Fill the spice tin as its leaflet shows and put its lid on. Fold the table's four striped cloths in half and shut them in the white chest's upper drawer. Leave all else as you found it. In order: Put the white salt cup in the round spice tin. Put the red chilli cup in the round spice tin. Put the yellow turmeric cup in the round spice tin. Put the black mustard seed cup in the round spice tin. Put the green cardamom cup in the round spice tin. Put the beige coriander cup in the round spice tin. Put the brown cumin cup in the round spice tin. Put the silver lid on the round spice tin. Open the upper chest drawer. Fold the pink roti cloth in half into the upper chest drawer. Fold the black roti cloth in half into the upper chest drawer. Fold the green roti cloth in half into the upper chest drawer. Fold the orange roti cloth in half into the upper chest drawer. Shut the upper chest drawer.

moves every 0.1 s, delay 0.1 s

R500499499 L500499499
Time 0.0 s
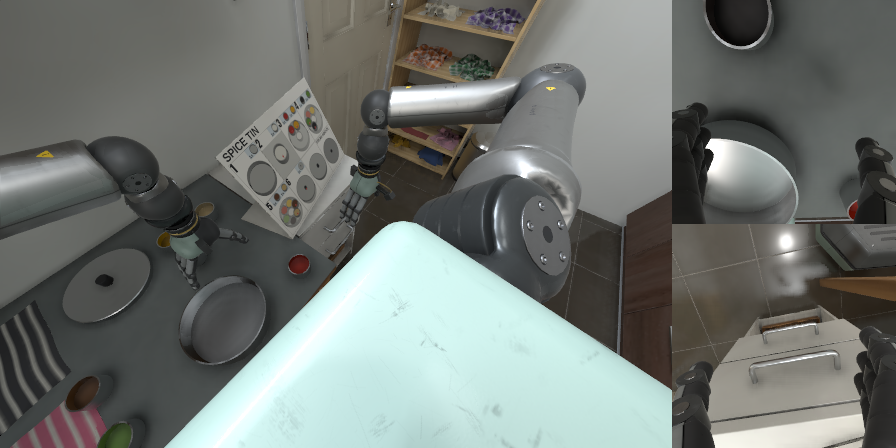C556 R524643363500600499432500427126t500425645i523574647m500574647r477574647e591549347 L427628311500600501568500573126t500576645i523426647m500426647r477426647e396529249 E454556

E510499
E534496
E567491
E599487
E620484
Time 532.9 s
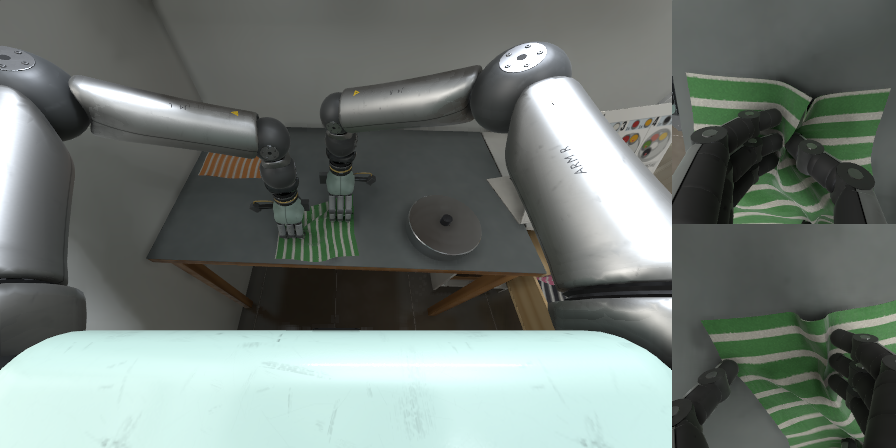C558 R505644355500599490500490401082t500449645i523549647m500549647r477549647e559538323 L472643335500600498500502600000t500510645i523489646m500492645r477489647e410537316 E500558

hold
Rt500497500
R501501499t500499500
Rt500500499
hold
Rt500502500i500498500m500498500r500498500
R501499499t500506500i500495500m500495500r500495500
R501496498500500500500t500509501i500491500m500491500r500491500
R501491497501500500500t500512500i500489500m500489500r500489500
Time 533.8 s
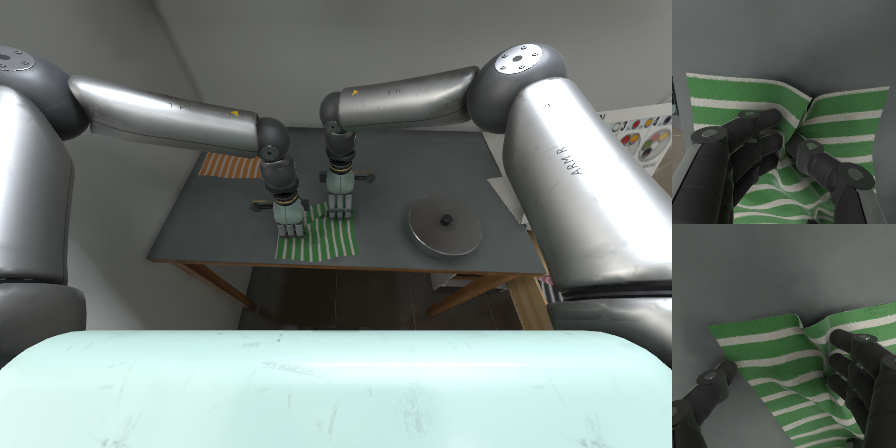C558 R505644356500599490500490401078t500450645i523546647m500546647r477546647e559538323 L472643335500600498500502600000t500510645i523489646m500492645r477489647e410537316 E500558

R501486496502499500500t500510500i500495500m500495500r500495500
R501485496503499500500t500507500i500495500m500495500r500495500
R501486495503499500500t500503500i500494500m500494500r500494500
R501489492502499500500t500516497i500486498m500486498r500486498
R501493488502499500500t500502500i500499500m500499500r500499500
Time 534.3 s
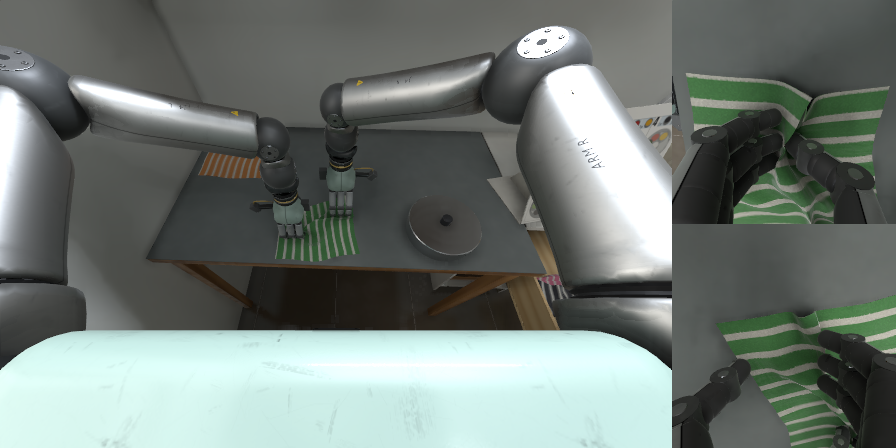C558 R505637354500600494502494400057t500461645i523536647m500536647r477535647e563533322 L472643335500600498500502600000t500510645i523489646m500492645r477489647e410537316 E500558

R501497484
R501499483502500500500
R500500481502499500500
R501500481i500501500m500501500
R501500483501499500500
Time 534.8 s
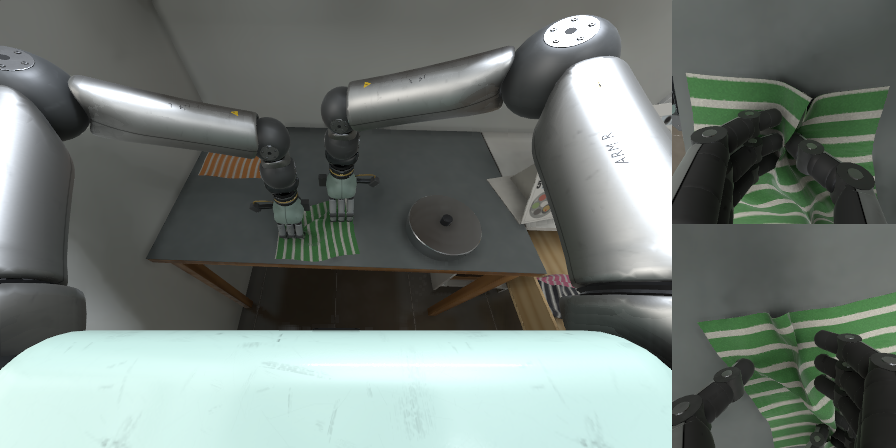C558 R505637344500600498503498400055t500463645i523536647m500536647r477535647e568532322 L472643335500600498500502600000t500510645i523489646m500492645r477489647e410537316 E500558

R500501485
R500504490501500501500
R501507495
R501509498
R500509499
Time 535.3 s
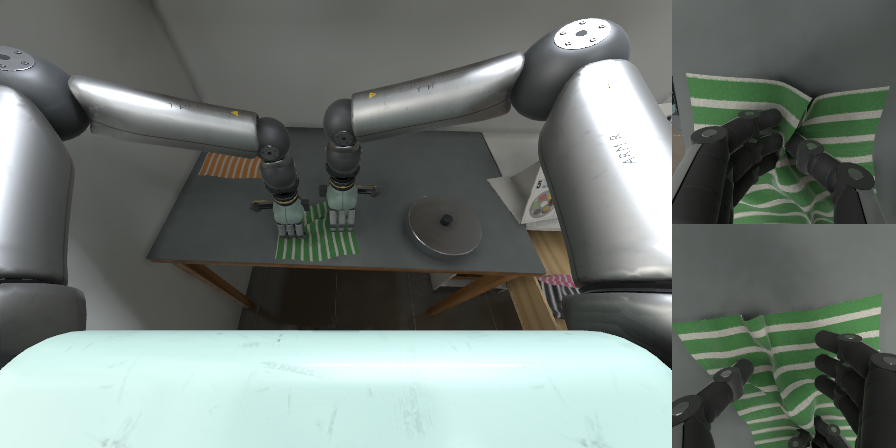C558 R505640340500600499504499400055t500463645i523536647m500536647r477535647e569534322 L472643335500600498500502600000t500510645i523489646m500492645r477489647e410537316 E500558

R500508499
R501508499
R501509499
R501509499
R500506499
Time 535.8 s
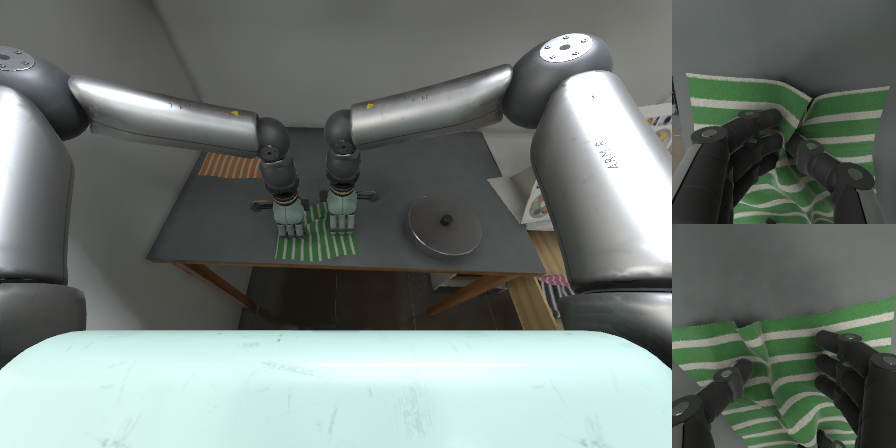C558 R505644340500600499504499400055t500463645i523536647m500536647r477535647e569537322 L472643335500600498500502600000t500510645i523489646m500492645r477489647e410537316 E500558

R500503499
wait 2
R500502500t500503500i500497500m500497500r500497500
R500502501501500500500t500507500i500493500m500493500r500493500
R500502502t500510500i500490500m500490500r500490500
R500502503t500512500i500488500m500488500r500488500
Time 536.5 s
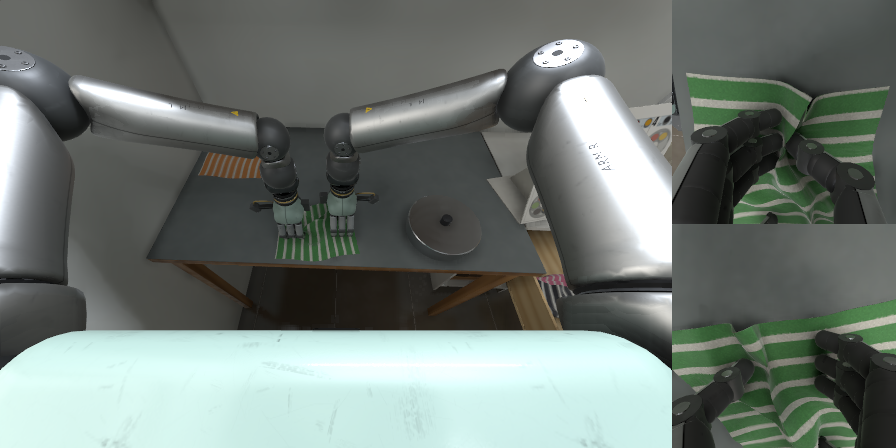C558 R505645341500600499504499400051t500465645i523535646m500534646r477533647e568538323 L472643335500600498500502600000t500510645i523489646m500492645r477489647e410537316 E500558

R500502503t500505500i500489500m500494500r500495500
R501502502t500505500i500501500m500495500r500495500
R501502502t500502500i500498500m500499500r500499500
R501503503502500500500t500505499i500496500m500498500r500498500
R501503503t500507498i500493499m500497499r500496499
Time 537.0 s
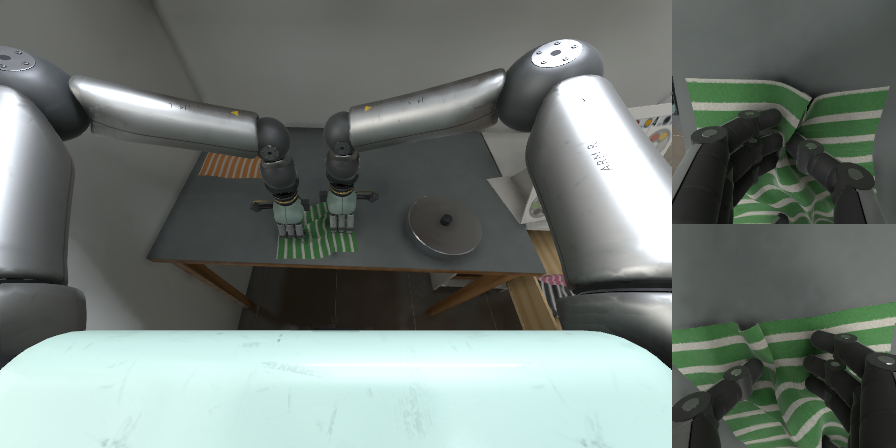C558 R505645342500600499504499400034t500473645i523533647m500525647r477527647e568538323 L472643335500600498500502600000t500510645i523489646m500492645r477489647e410537316 E500558

R501503504
R501503504r500495499
R501502504
R501502504m500499500
R500502503t500501500i500490499r500498500
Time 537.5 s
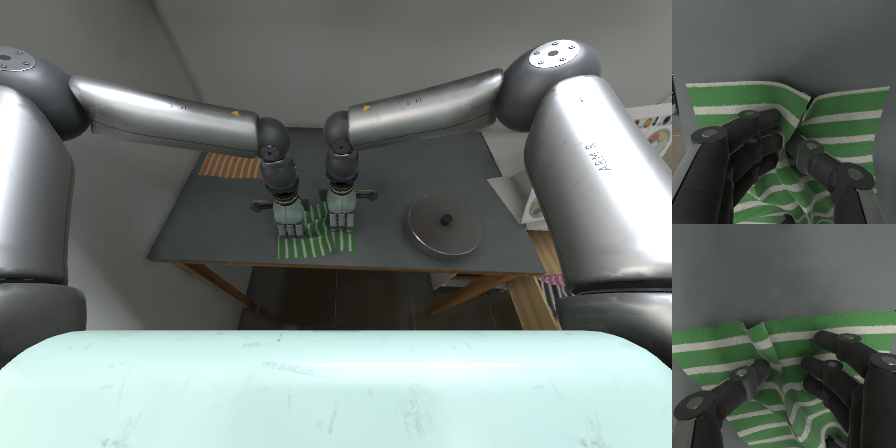C558 R505645343500600499503499400026t500479643i523535646m500522646r477524646e567538323 L472643335500600498500502600000t500510645i523489646m500492645r477489647e410537316 E500558

Rm500499500e498499500
Rt500501500m500499500
Rt500501500r500497500
Rt500502500m500498500
Ri500496500r500496500
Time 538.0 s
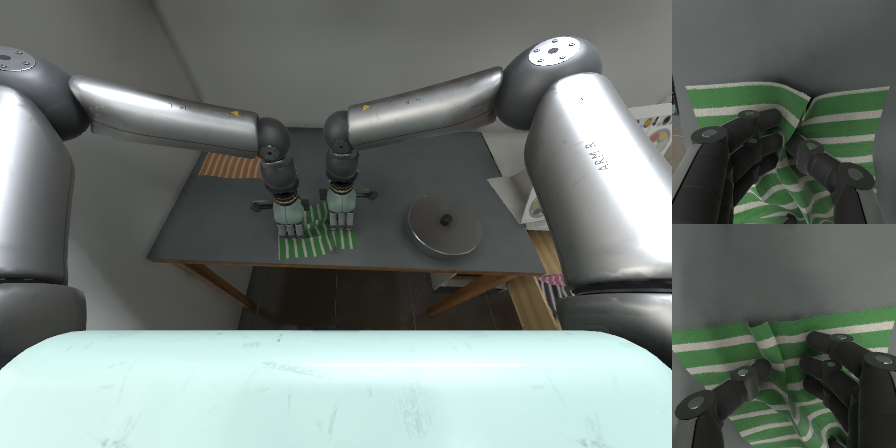C558 R505645344500600499504499400023t500480643i523526646m500521646r477524646e567537323 L472643335500600498500502600000t500510645i523489646m500492645r477489647e410537316 E500558

hold
Rt500502500m500498500r500495499
Ri500497500
Rt500501500
R501502501t500501500m500499500r500496500
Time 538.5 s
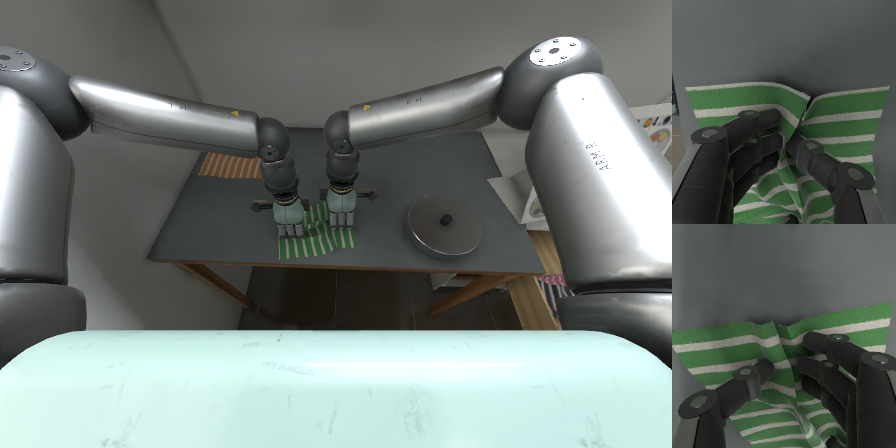C558 R505645344500600499504499400019t500482643i523525646m500519646r477521646e567537323 L472643335500600498500502600000t500510645i523489646m500492645r477489647e410537316 E500558

R501502502t500501500i500496500m500499500r500497500
hold
R501502502t500502500m500499500r500498500
R500502503i500494500m500499500
R500502503
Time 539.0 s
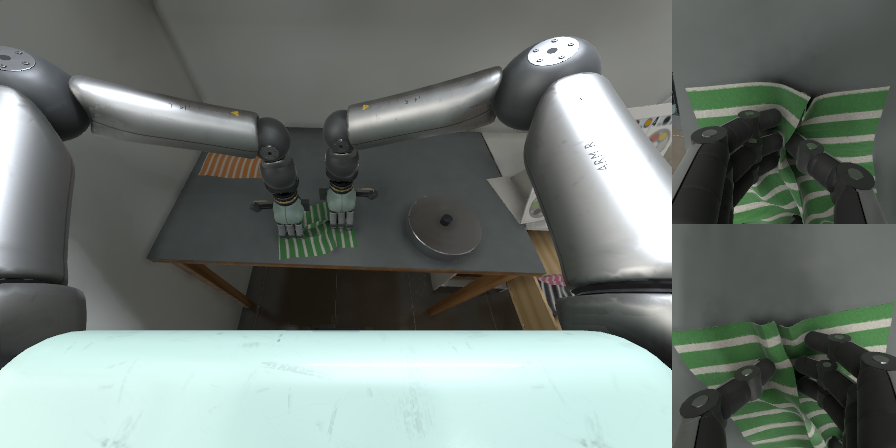C558 R505645344500600499504499400016t500484643i523528646m500518646r477518646e566537323 L472644335500600498500502600000t500510645i523489646m500492645r477489647e410537316 E500558

R501502503t500501500m500499500r500499500
R501502503t500501500i500492499m500499500r500499500
R501502503
R500502503m500499500r500499500
R500502503t500501500i500491499r500499500
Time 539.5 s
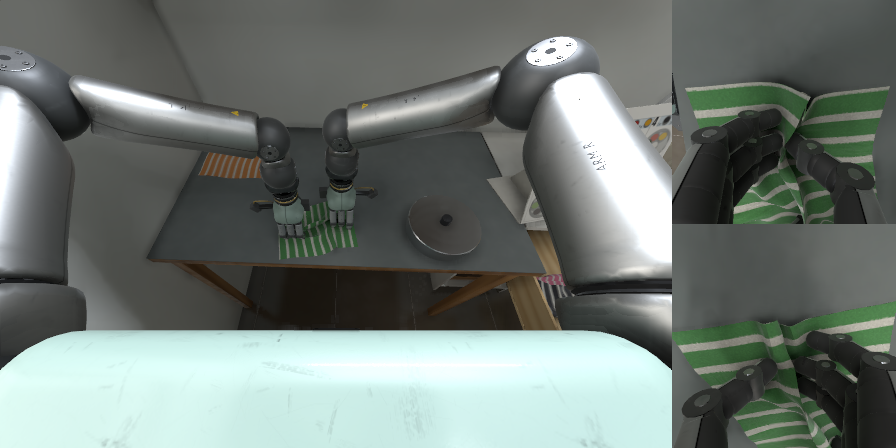C558 R505645345500600499504499400014t500485643i523528647m500517646r477517646e566537323 L472643335500600498500502600000t500510645i523489646m500492645r477489647e410537316 E500558

R501502503m500499500
Rr500499500
R501502503m500499500
Rt500501500i500491499r500499500
hold
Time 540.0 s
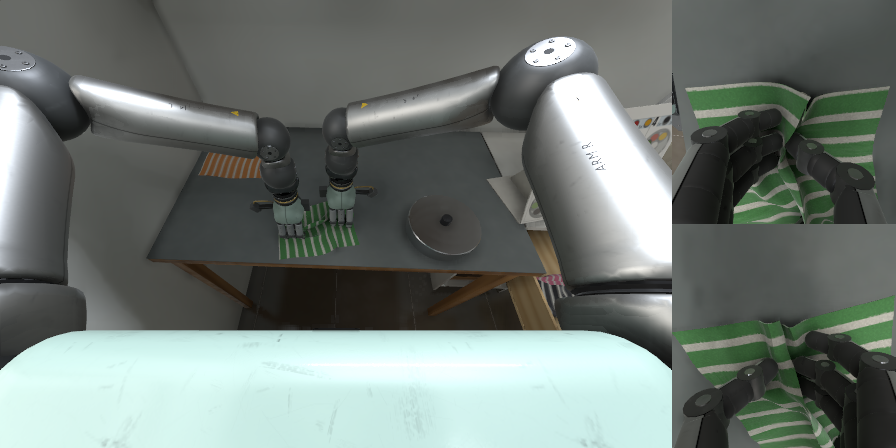C558 R505645346500600499504499400012t500486643i523527647m500516646r477516646e566537323 L472644335500600498500502600000t500510645i523489646m500492645r477489647e410537316 E500558

Rm500498500
Rr500499500
Rt500501500
Ri500491499
hold
R501501501r500499500
R501501501500500500500
Rt500501500i500493499m500498500
Rr500499500
R501500500i500495499
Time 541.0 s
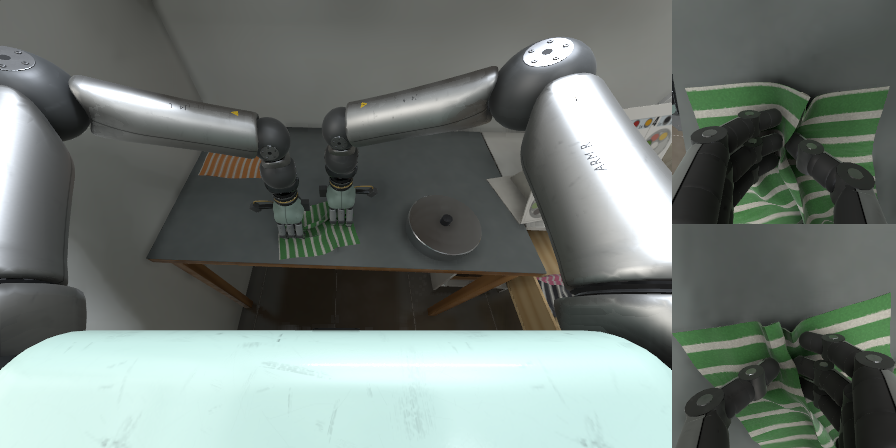C558 R505645346501600498503498400010t500487643i523522646m500515646r477514646e566537323 L472643335500600497500503600000t500510645i523489646m500492645r477489647e410537316 E500558

Rt500502500m500498500r500499500
Ri500495500r500499500
R500499500i500496500
Rt500502500i500496500m500498500r500498500
hold
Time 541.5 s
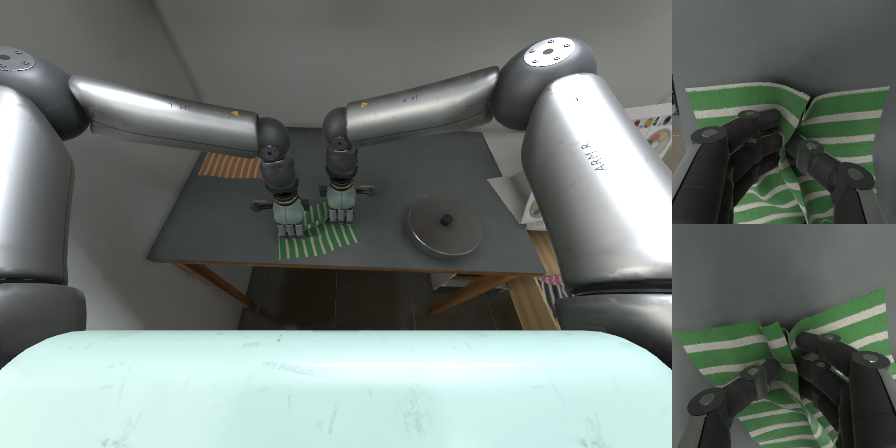C558 R505645346500600499503499400006t500489643i523517646m500512646r477513646e566537323 L472643335500600497500503600000t500510645i523489646m500492645r477489647e410537316 E500558

Rt500502500i500497500r500498500
Rm500498500r500498500
Rt500502500r500498500
R501500499i500497499m500498499
Rt500502499m500498499r500498499
Rt500501501i500498500m500498500r500501501
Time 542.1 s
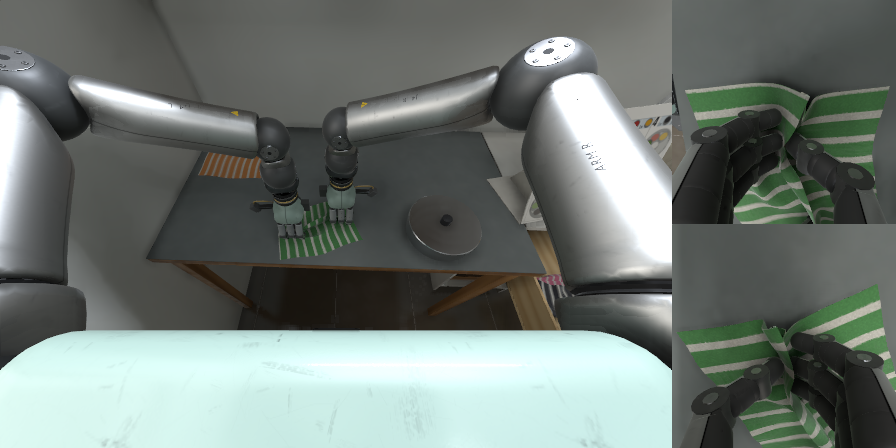C558 R505645346500600499504499400001t500492644i523514646m500510646r477511646e566537323 L472643335500600497500503600000t500510645i523489646m500492645r477489647e410537316 E500558

Rt500503500i500498500m500496498
Rr500501501
hold
Ri500498500
hold
hold
Ri500498500
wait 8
R500499499m500492497 L500500499m500505498
R500498499 L500498499
R500495498 L500496500
R500493496 L501493501501500500500
R500492495 L501492503
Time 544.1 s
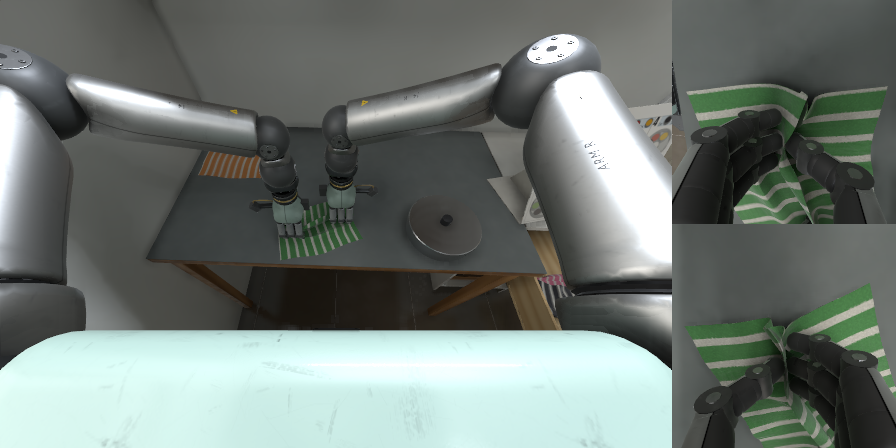C558 R505643345500600499504499400000t500492644i523512646m500509646r477511646e566536322 L472642335500600498500502600000t500510645i523489646m500492645r477489647e410536315 E500558

R500492493 L500491504
R501492492500501501500 L500492505501500500500
R501492492 L500492506
R502492491500501500500 L500492506
R502492491 L500492506501500501500
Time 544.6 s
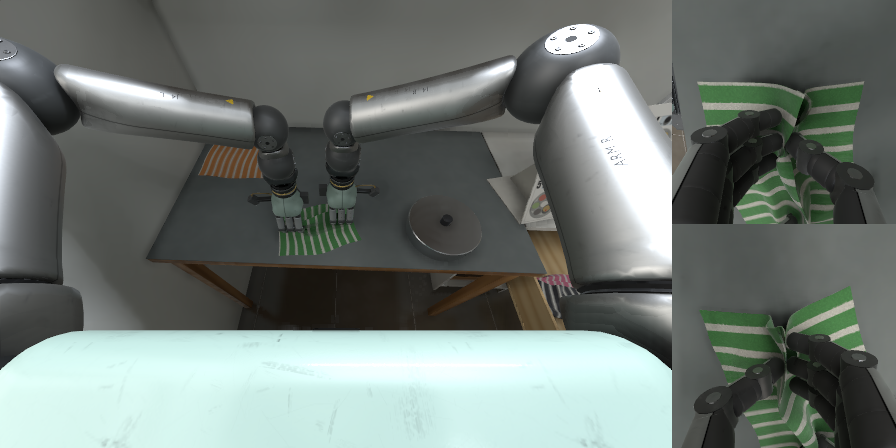C558 R506639341500600499502499400000t500492644i523512646m500509646r477511646e569534322 L471638339500600499500501600000t500510645i523489646m500492645r477489647e410534315 E500558

R501493491501502500500 L500493506
R501493492 L500493506501500500500
R501495494 L500495504
R500497496 L500497502
L500498500
